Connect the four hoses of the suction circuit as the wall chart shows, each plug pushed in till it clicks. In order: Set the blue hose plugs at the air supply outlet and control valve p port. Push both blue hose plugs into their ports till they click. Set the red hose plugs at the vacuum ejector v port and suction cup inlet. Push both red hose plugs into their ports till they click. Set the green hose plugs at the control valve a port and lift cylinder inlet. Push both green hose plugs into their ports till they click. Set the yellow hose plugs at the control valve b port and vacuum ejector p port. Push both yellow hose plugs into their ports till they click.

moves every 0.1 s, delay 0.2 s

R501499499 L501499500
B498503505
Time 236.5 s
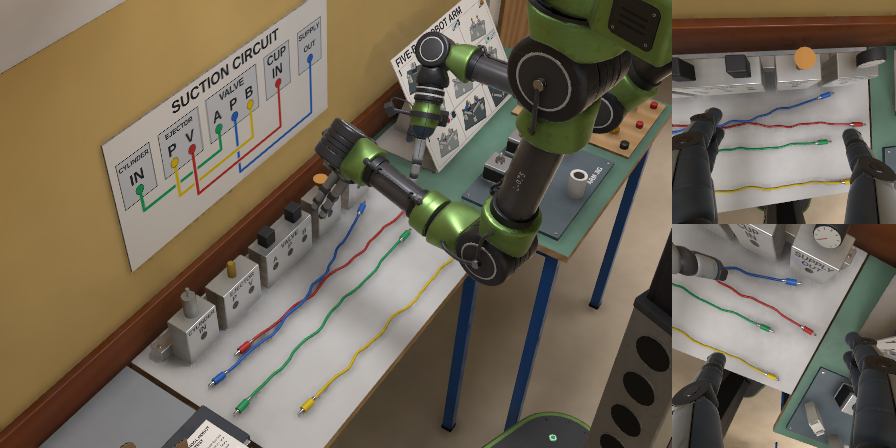C544 R538797611487599501510500599126t500425646i512574647m488574647e620736580 L502797586482595527571494570126t500575645i512426647m488426647e562749499

B493511518
B486522536
L499499495 B479532552
B475539563
B472542568
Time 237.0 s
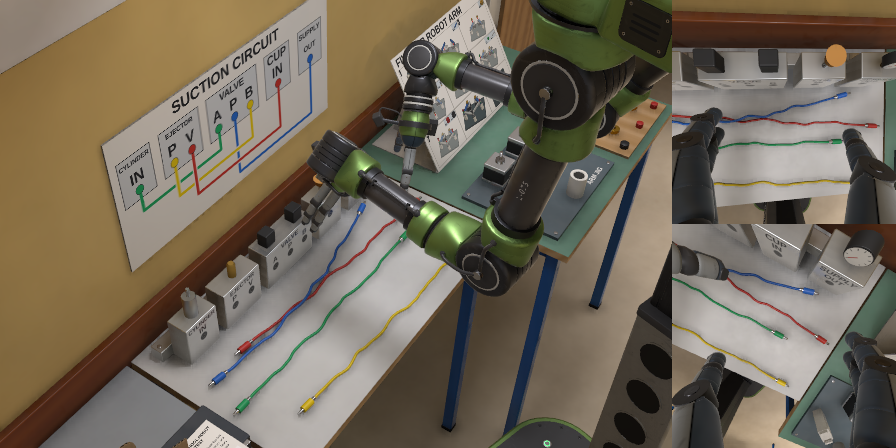C544 R529797599486599500504501600126t500425646i512574647m488574647e614736575 L495797572480595524566495575126t500575645i512426647m488426647e560749491

B473541567
B476536560
R504500505 B481528548
B488518531
B495507513
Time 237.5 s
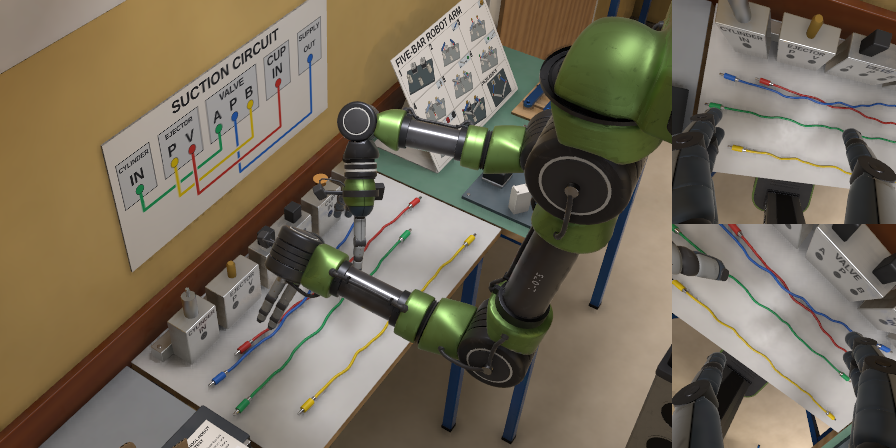C544 R502797548487599498481499598126t500425646i512574647m488574647e591736547 L475797514475595521547493588126t500575645i512426647m488426647e558749453

hold
hold
hold
R501498496
hold
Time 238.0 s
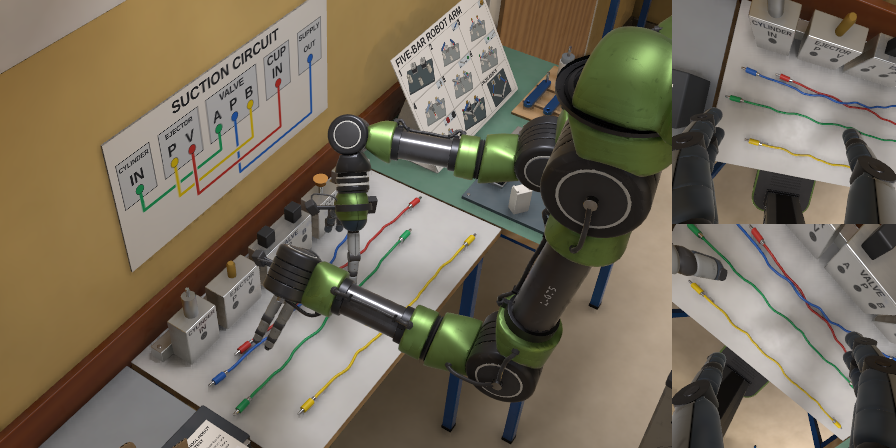C544 R500798543487599497477500597126t500425646i512574647m488574647e587736540 L474797507474595519544494590126t500575645i512426647m488426647e559749444

hold
hold
hold
hold
hold
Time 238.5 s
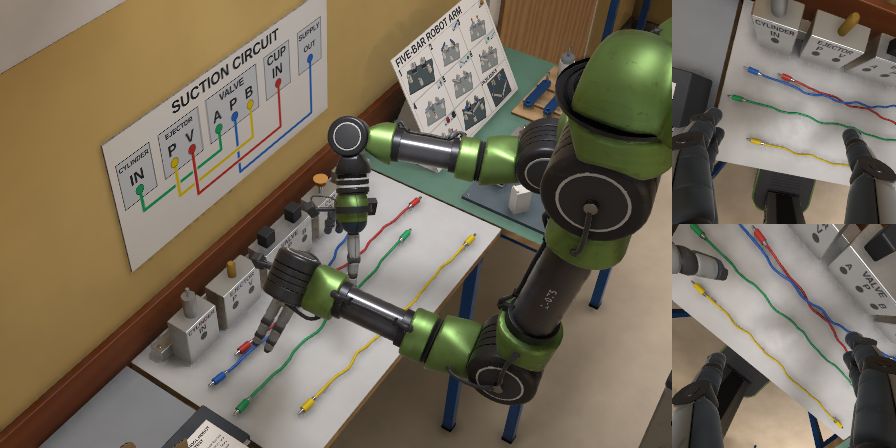C544 R500797541487599497477500597126t500425646i512574647m488574647e587736540 L473797506474595519544494590126t500575645i512426647m488426647e559749444

hold
hold
hold
hold
hold
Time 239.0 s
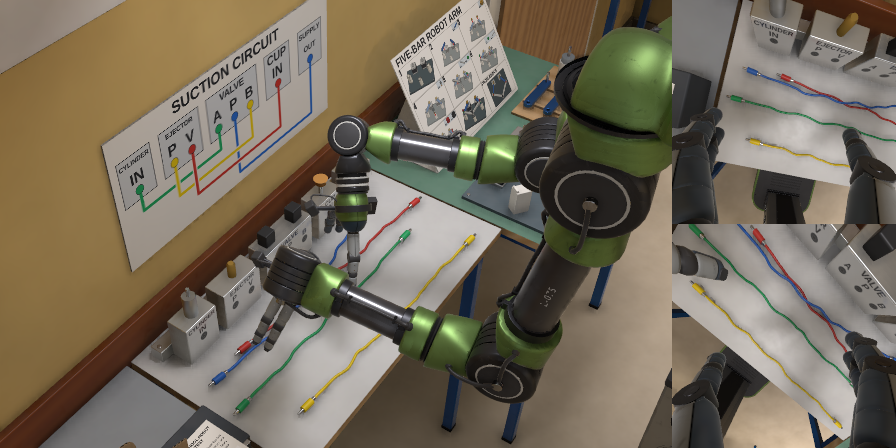C544 R500797542487599497477500597126t500425646i512574647m488574647e587736540 L473797506474595519544494590126t500575645i512426647m488426647e559749444

hold
hold
hold
hold
hold
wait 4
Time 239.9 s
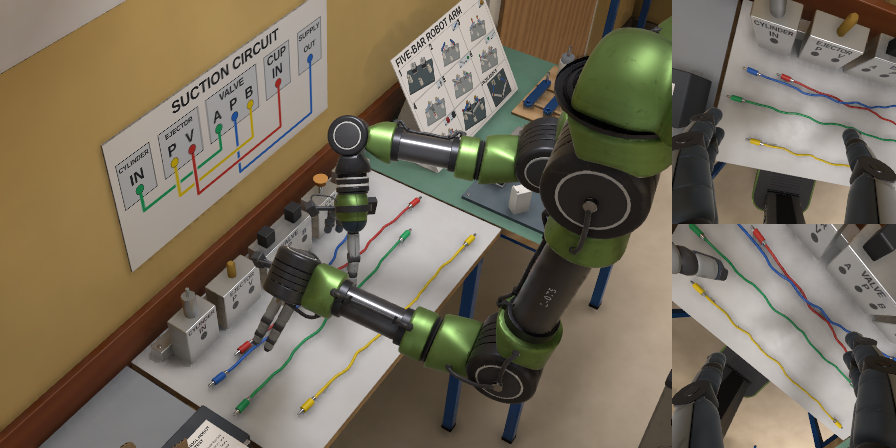C544 R500797542487599497477500597126t500425646i512574647m488574647e587736540 L473797506474595519544494590126t500575645i512426647m488426647e559749444

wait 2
Rt500501500i500499500m500499500 Lt500499500i500501500m500501500
R502497505500501501500t500509500i500491500m500491500 L499497499500500501500t500491500i500509500m500509500
R502494512500503503500t500512500i500488500m500488500 L497493499501501502500t500488500i500512500m500512500
R503488525501507506500t500511500i500489500m500489500 L492486498502501504500t500489500i500511500m500511500
R504482537501511509500t500510499i500490499m500490499 L488480497503502506500t500489500i500511500m500511500
R506475549502514512500t500511500i500489500m500489500 L483473496504502509500t500489500i500511500m500511500
R507471557502516514500t500511500i500489500m500489500 L480469496505503510500t500489500i500511500m500511500
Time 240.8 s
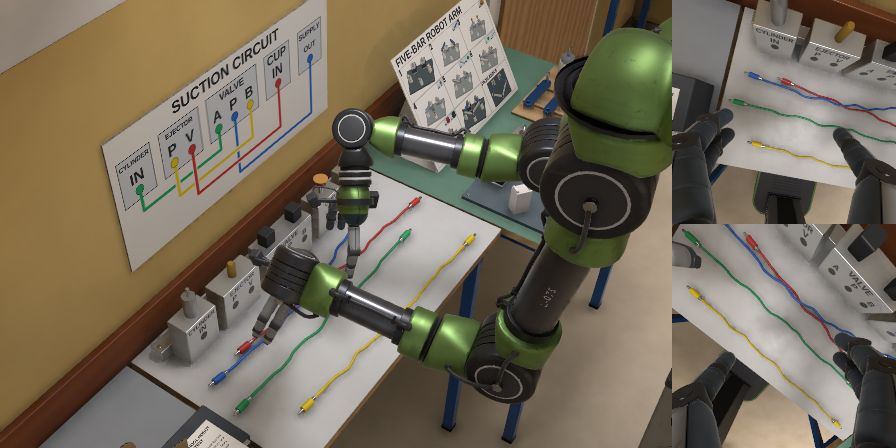C544 R500795546483599498481499598107t500437646i512561647m488561647e589737541 L472795506472594521545494589108t500563646i512438647m488438647e559749444

R509468561503517516500t500512500i500488500m500488500 L478466495505503511500t500489500i500511500m500511500
R511466562503518516500t500511498i500489497m500489497 L478465495505503511500t500489498i500511497m500511497
R512465561503518517500t500511494i500489493m500489493 L478465494505503511500t500489494i500511493m500511493
R514465560503519517500t500512488i500488487m500488487 L478465494505503512500t500488489i500512488m500512488
R515464559504519517500t500512485i500488486m500488486 L478465494505503512500t500487485i500512486m500512486
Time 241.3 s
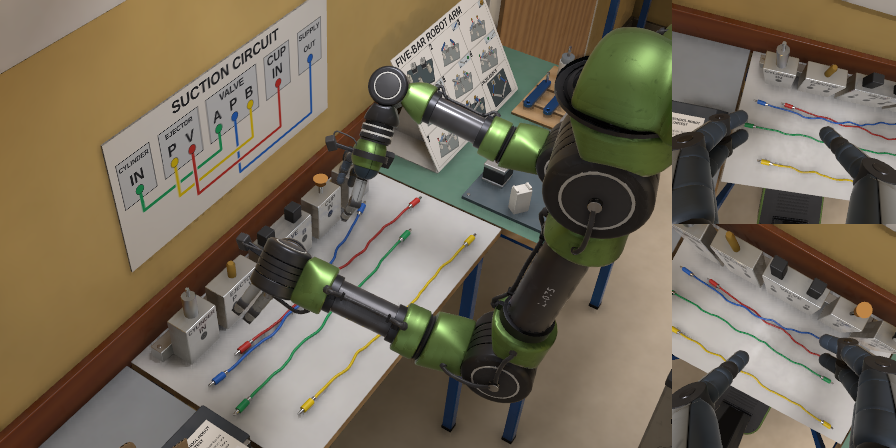C544 R502783570464593507505495600073t500454645i512544645m488544645e599741545 L463782504460587528549494587074t500546645i512455646m488455646e557749444

R516464558504519517500t500511489i500489490m500489490 L478465493505503512500t500489489i500511490m500511490
R518463558504518517500t500511494i500490495m500490495 L479464493506503512500t500489494i500511495m500511495
R518463557504518517500t500504500i500498500m500498500 L480464493505503512500t500490498i500509499m500509499
R520462556505518517500t500506497i500496498m500496498 L480464493505503512500t500494497i500505498m500505498
R520463554505518517500t500503500i500497500m500497500 L481465493505503512500t500497500i500503500m500503500
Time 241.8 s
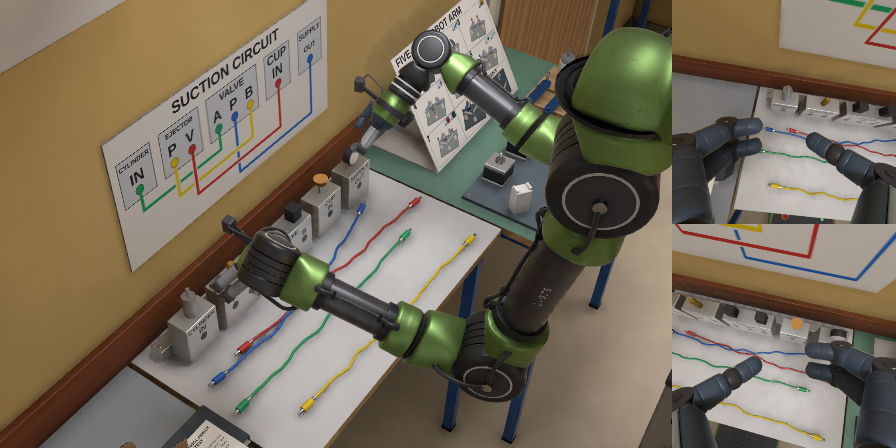C544 R508768595447582523532495595039t500471630i512527631m488527631e609744548 L453767502448577536554496584039t500529630i512473631m488473631e553748443

R519466548505516515500t500506497i500495498m500495498 L483469494505502510500t500494497i500505498m500505498
R516472540504514513500t500512494i500491497m500491497 L486474495504502509500t500489495i500508497m500508497
R512479528503510510500t500502500i500499500m500499500 L490481496t500498500i500502500m500502500
R509486518502507507500t500506498i500495499m500495499 L494487497502501505500t500503502i500498501m500498501
R505492510t500495504i500502502m500502502 L497492498i500496502m500496502
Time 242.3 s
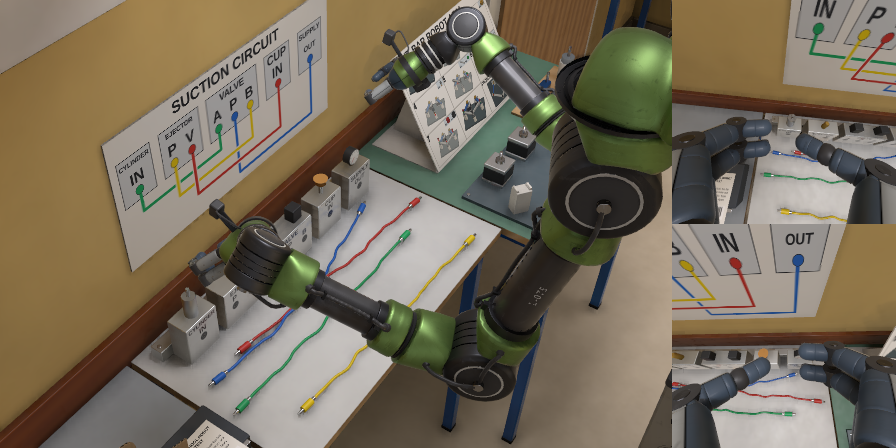C544 R515754615438567540553499585023t500481626i512520629m488520629e615745549 L445755500439566543557499582019t500518626i512481629m488481629e549747443

hold
hold
hold
hold
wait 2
R502499498 L502499498
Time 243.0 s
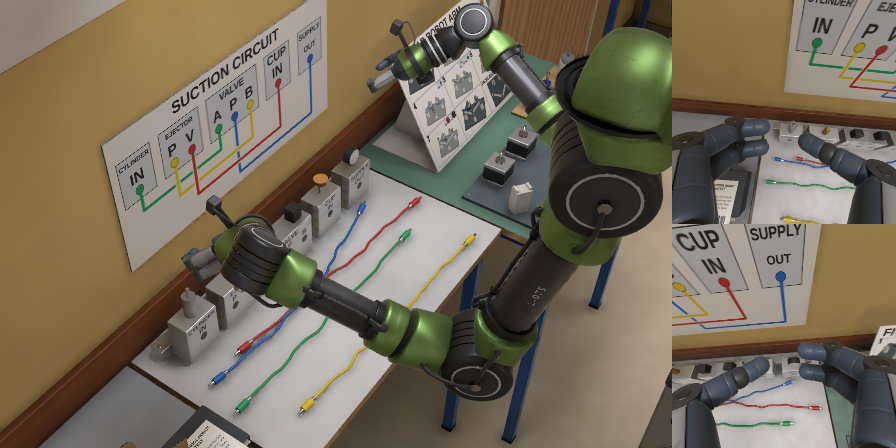C544 R516751619437564544557500582027t500477629i512522630m488522630e616746549 L444752499437564544557500582027t500522629i512478630m488478630e548747443

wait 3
R501499499
hold
hold
R501500499 L502500500
R501503499e499503501 L502503500e499503501
R501508499e499508501 L502508500e499508501
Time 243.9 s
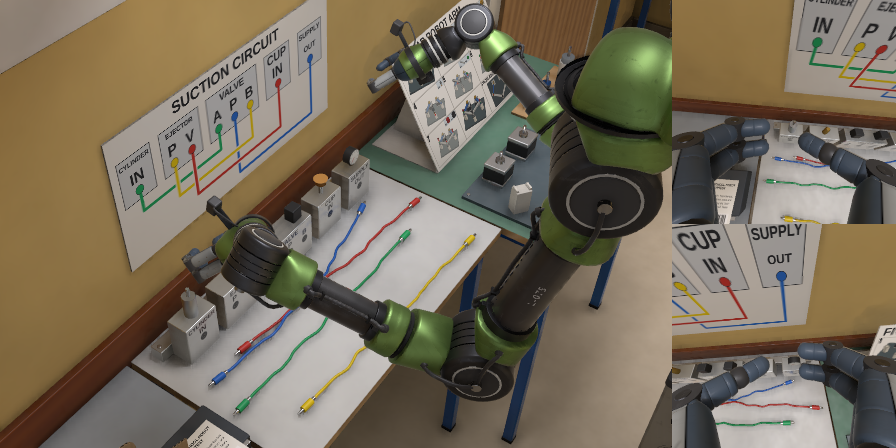C544 R516751619437564544557500582027t500477629i512522630m488522630e616746549 L444752499437564544557500582027t500522629i512478630m488478630e548747443

R501513500e499514501 L501513499e498514501
R501519500e499520501 L501519499e498520501
R501524500e499524501 L500524499e498524501
R501529500e500527500 L501529500e499527500
R501533499e500528499 L501533500e500528500
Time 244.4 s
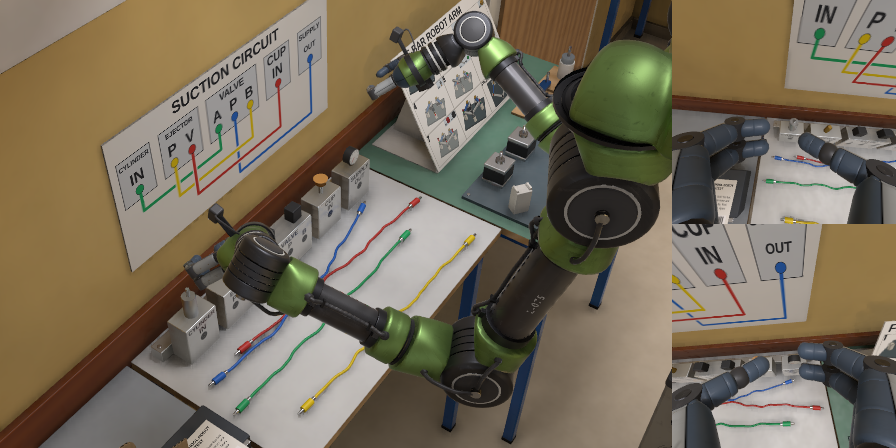C544 R516756619437564544557500582027t500477629i512522630m488522630e616750549 L444757499437564544557500582027t500522629i512478630m488478630e548751443

R501531499e500528500 L501531499e500528500
R501530499e500528500 L501530499e500528500
R501527500e499527500 L501527499e499527500
R501526500e499527501 L501526500e498527501
R501526500e499527501 L501526500e498527501
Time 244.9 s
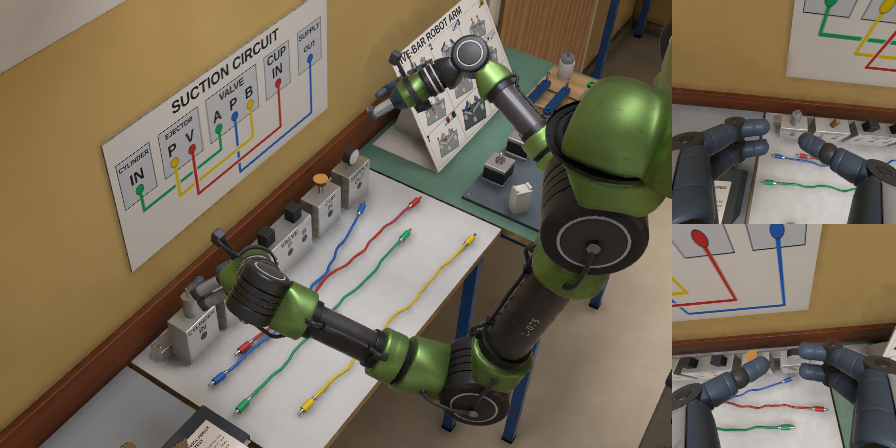C544 R516769619437564544557500582027t500477629i512522630m488522630e617761548 L444770499437564544557500582027t500522629i512478630m488478630e549762443

R501527499e499527501 L501527500e499527501
R501526499e499527500 L501526499e499527500
R501525499e499527501 L501526499e499527500
R501526500e499527501 L501526499e499527500
R501526500e499527501 L501526500e499527501
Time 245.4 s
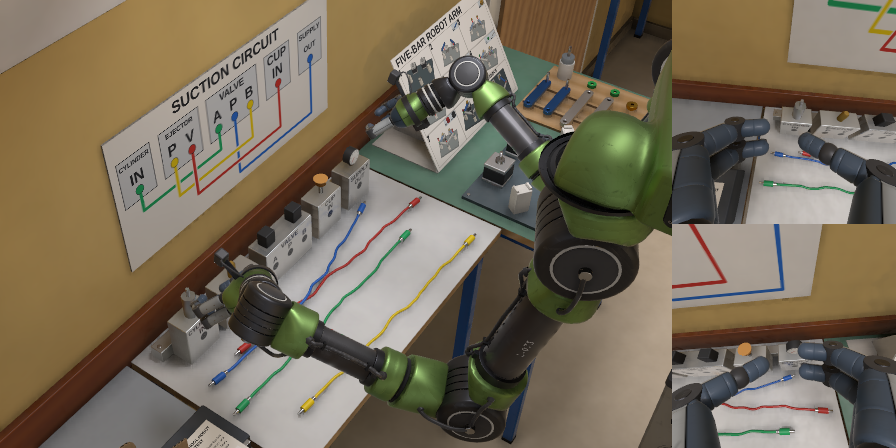C544 R516780619437564544557500582027t500477629i512522630m488522630e617772548 L444781499437564544557500582027t500522629i512478630m488478630e549773443

R501528500e499527500 L501527500e499527501
R501527499e499527500 L501527500e499527501
R501526499e499527500 L501526499e499527501
R501526499e499527500 L501526499e499527500
R501525500e499527501 L501525499e498527501
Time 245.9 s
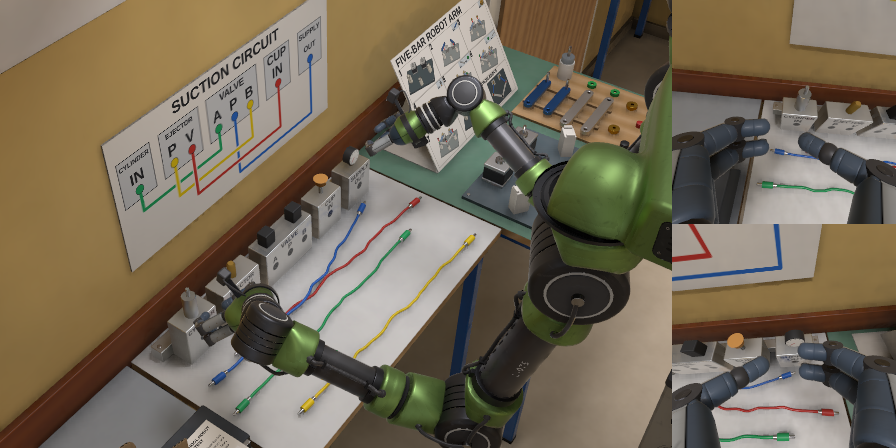C544 R516792619437564544557500582027t500477629i512522630m488522630e617783549 L444792499437564544557500582027t500522629i512478630m488478630e549784443

R501526500e499527501 L501526500e499527501
R501526500e499527501 L501526500e499527501
R501527499e499527500 L501527500e499527501
R501527499e500527500 L501528499e499527500
R501526499e499527500 L501527499e499527500
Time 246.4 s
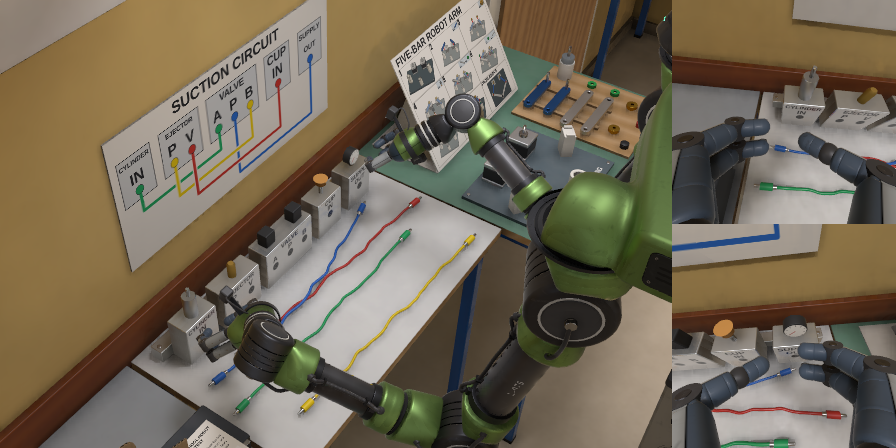C544 R516803619437564544557500582027t500477629i512522630m488522630e617795549 L444803499437564544557500582027t500522629i512478630m488478630e549796443

R501526500e499527501 L501526499e499527500
R501526500e499527501 L501525500e498527501
R501526500e499527501 L501526500e498527501
R501526500e499527501 L501526500e498527501
R501524499e499527501 L501524499e498527501
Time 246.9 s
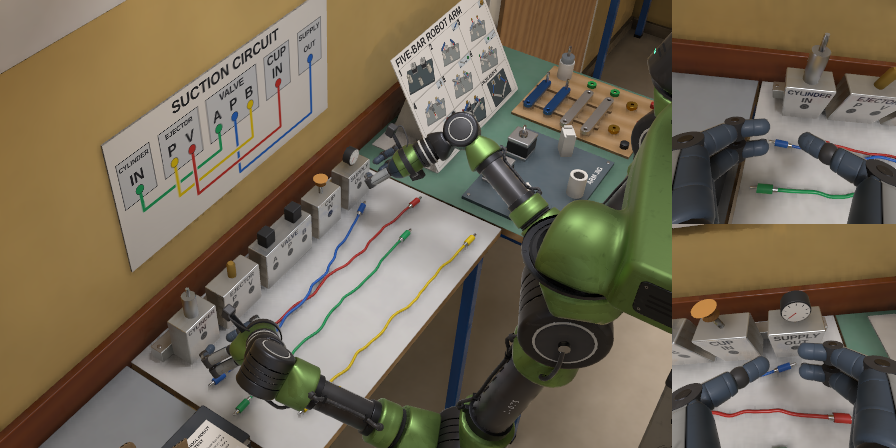C544 R516814619437564544557500582027t500477629i512522630m488522630e617806549 L444814499437564544557500582027t500522629i512478630m488478630e549807443

R501520499e498526502 L501520499e497526501
R501515499e498520502 L501514499e497520501
R501509500e498513501 L501509500e498513501
hold
hold
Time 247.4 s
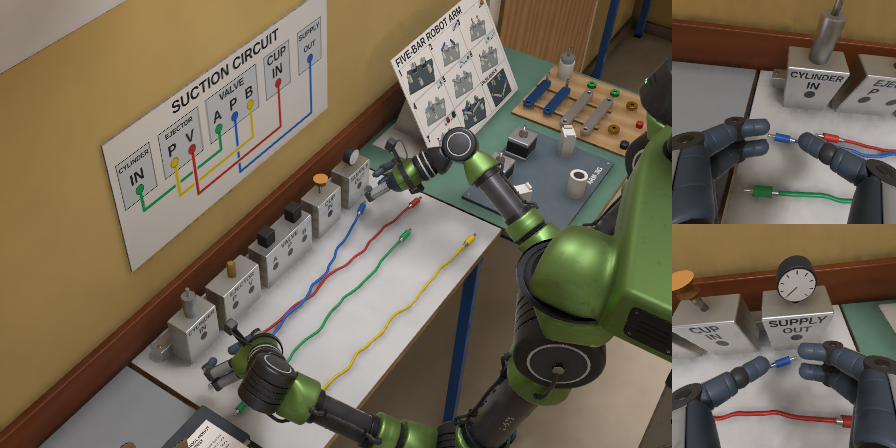C544 R516823618437564544557500582027t500477629i512522630m488522630e616817549 L444823499437564544557500582027t500522629i512478630m488478630e548818443

hold
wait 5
R496501494501498501500 L499501504
R489503487501495502500 L497504510501500501500
R475508474502491504500 L492508521502500503500
R464512462503488506500 L488514530503500504500
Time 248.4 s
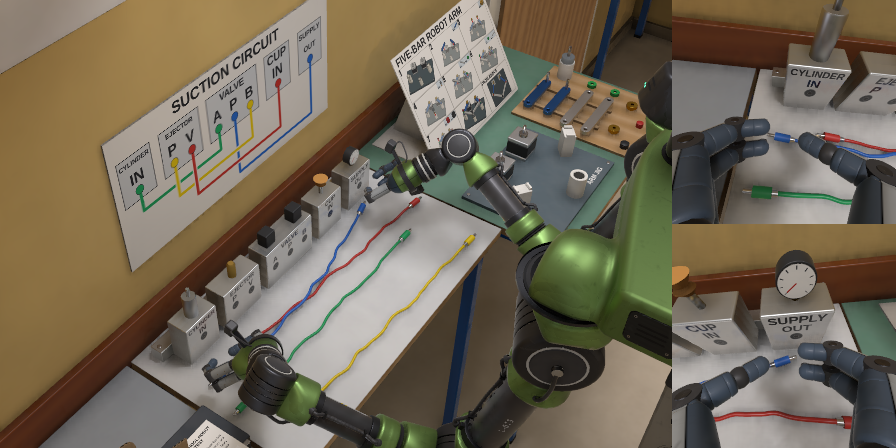C544 R516823618437564544557500582027t500477629i512522630m488522630e616818549 L444824499437564544557500582027t500522629i512478630m488478630e548819443

R456516454504487507500 L486520535503501505500
R455519453504486507500 L486526532503501505500
R463528464503488506500 L489530523503500505500
R474535478502490505500 L493532513
R486534490501494503500 L497527505
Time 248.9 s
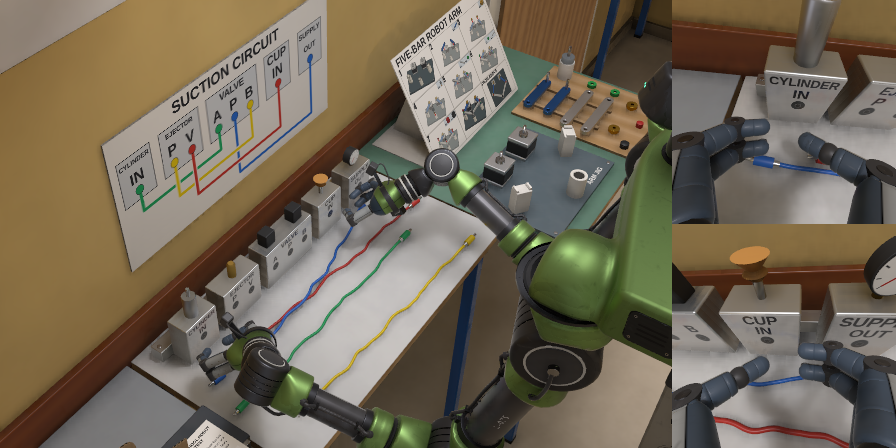C544 R502828604426557536544500590028t500477629i512522630m488522630e614818546 L439830511434559547558500582027t500523629i512478630m488478630e546818446

R494526497 L500520501
R500515499 L503511499
R503508500 L505506497
R508503500 L508501494
R514500500 L512500492
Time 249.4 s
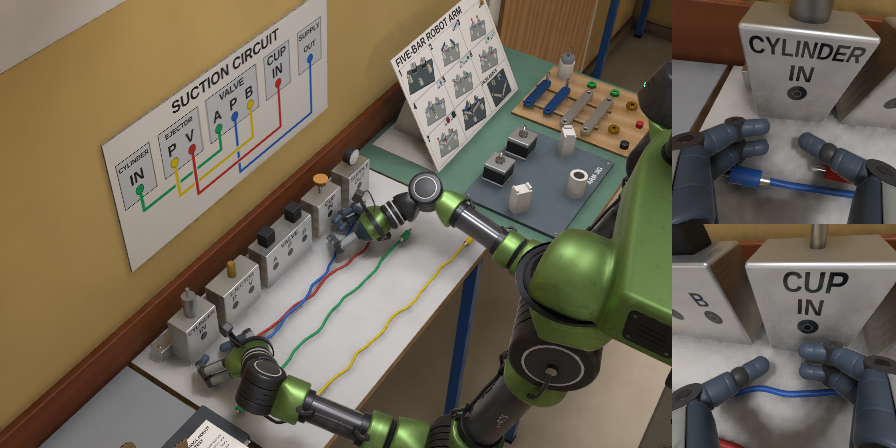C544 R494840598421553530536500593028t500477629i512522630m488522630e613818545 L437840514433557547558500582027t500523629i512478630m488478630e546818446

R522500502 L516500489
R528500503 L519500487
R531499503 L521500486
R530500503 L520500486
R525500502 L516500489
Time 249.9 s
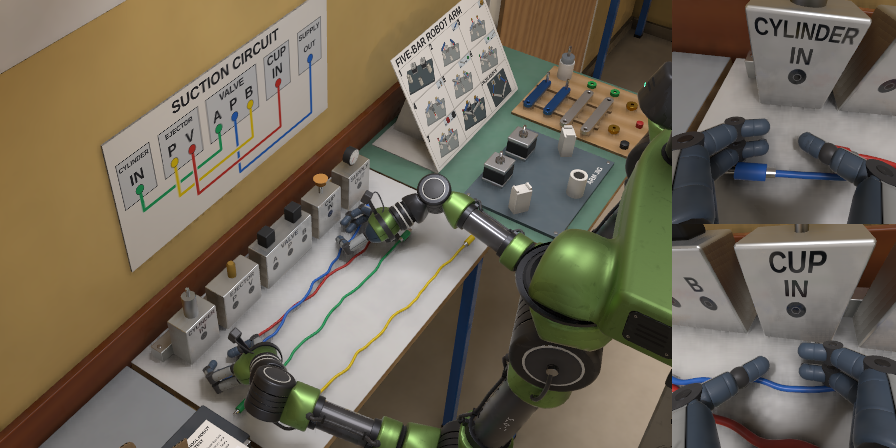C544 R500841599421553530536500593027t500477629i512522630m488521630e617819544 L442841511432557547558500582027t500523629i512478630m488478630e551820444

R519500501 L512500492
R511498500 L507498495
R506496500 L503497498m500500501
R502492500500503500500 L501493499500497500500
R501488500499508499500 L500489500500494499500
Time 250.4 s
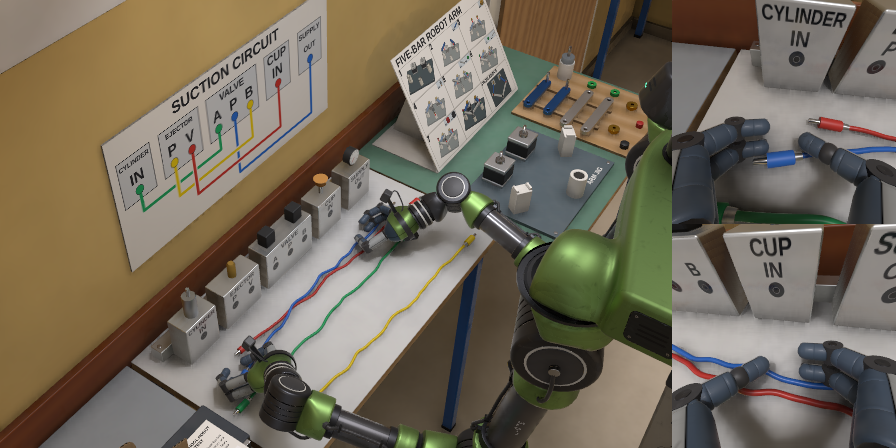C544 R510841600421553530535500593027t500477629i512522630m488521630e622821540 L448841506433557547558500582027t500523629i512478630m488478630e558821442

R500483499497514498500 L501484501500488497500
R500478498496519498500 L502481501500484496500
R500475497495522498500 L502479501500481495500m500500499
R500475497495523498500 L502478501500480495500
R502475497495524497500 L502477501500480495500
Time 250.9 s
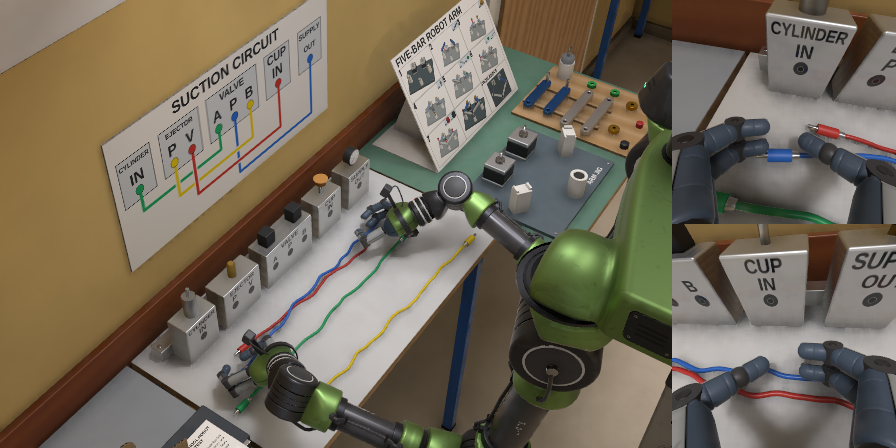C544 R510836600426556538547501588028t500477629i512522630m488522630e624821538 L448837506430559540549499587027t500523629i512478630m488478631e559821442

R505478497495524497500 L502478501500480496500
R511483496495524497500 L503480497500480496500
R517490494495524498500 L505484492500480496500
R521496493495524498500 L507490487500479495500
R522500493495523498500 L509496484500479495500
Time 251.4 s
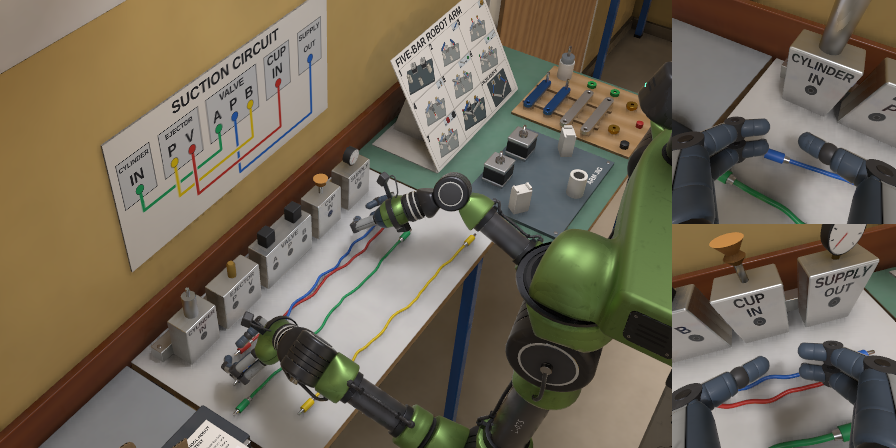C544 R512827599445562556573505568028t500477629i512522630m488522630e624821536 L448828506425564519522497597027t500523629i512478630m488478630e560821443

R522502494495523497500 L509500483500479495500
R522503494495523497500 L509503483500480495500
R522504494495524497500 L509503483500480495500
R522504494495524497500 L509504483500480495500
R522504494496524497500 L509504483500480495500
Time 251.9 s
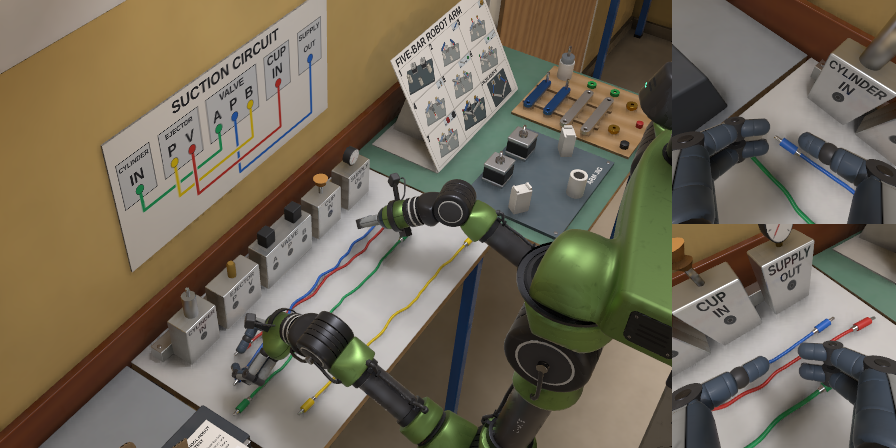C544 R521827597468568565592505540028t500477629i512522630m488522630e627822532 L451827500428569497493496600027t500523629i512478630m488478630e562822444

R521503494496524497500 L508505483500480495500
R520503495495524497500 L507504484499479495500
R517503496495524497500 L507504486499480495500
R513503497496520497500 L505502490499483496500
R509502497497515498500 L504502493500487497500
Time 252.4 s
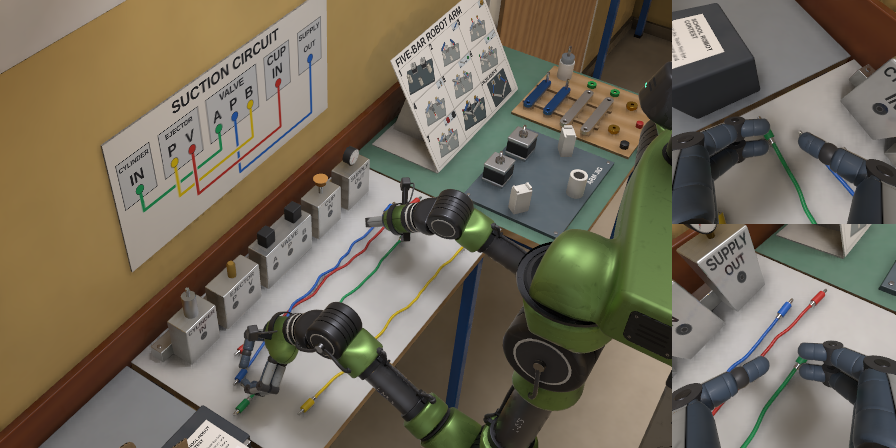C544 R530829595493574567600503507028t500477629i512522630m488522630e626822532 L455829492437574478465498594027t500523629i512478630m488478630e562822444

R506501498498510499500 L503500496500492498500
L502500497
hold
L501499499500499500500
hold
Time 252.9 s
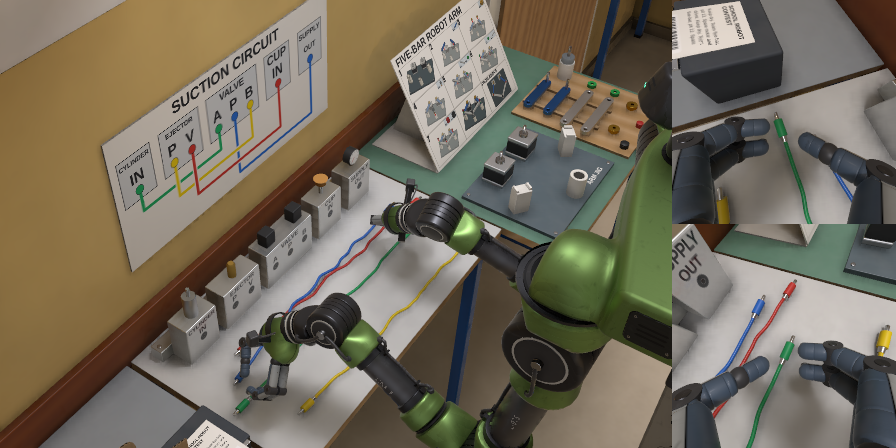C544 R534830594509577564599500486028t500477629i512522630m488522630e622821532 L456830489445577467449500586027t500523629i512478630m488478630e560821446

hold
hold
R501501501497501500500 L500501500502499498500
R501503503493503501500 L498504499504498495500
R501507506488505503500 L496509498507496491500
R501512508484506504500 L495513497509494487500
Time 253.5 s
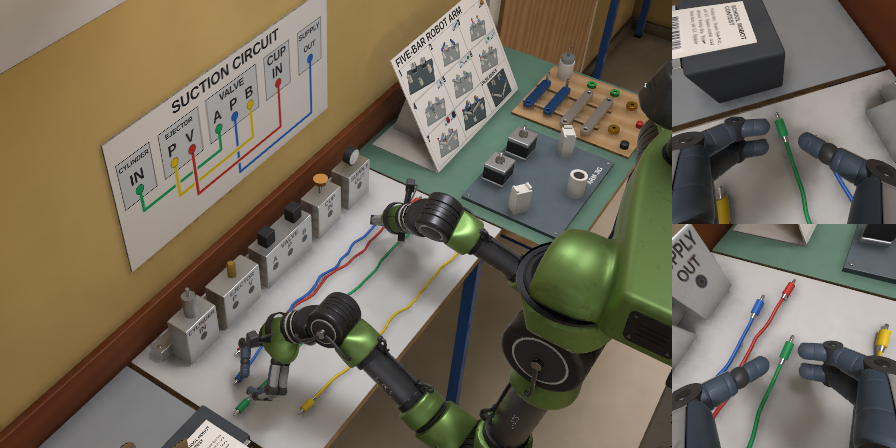C544 R534830594509577563599500485028t500477629i512522630m488522630e622821532 L456830489446577467448500585027t500523629i512478630m488478630e560821446

R501516507482507505500 L496517498511493485500
R501518506481508505500 L496517498512492484500
R501518504481509506500 L498519498512492484500
R501519502481508506500 L498518498512492485500
R501517502481508506500 L499518498512493485500
